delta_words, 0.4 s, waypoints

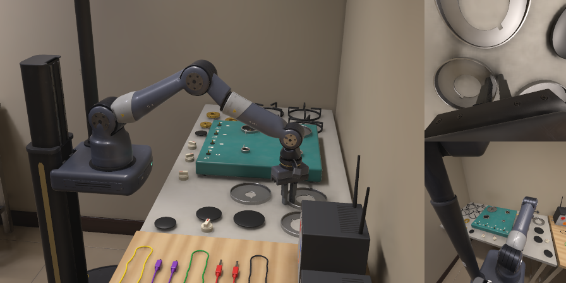R 243 795 1420, 0 100 0, -93 0 -37, 16. Base. Camera 1650, 0 38 92, 100 0 0

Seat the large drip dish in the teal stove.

R right 1 close 16
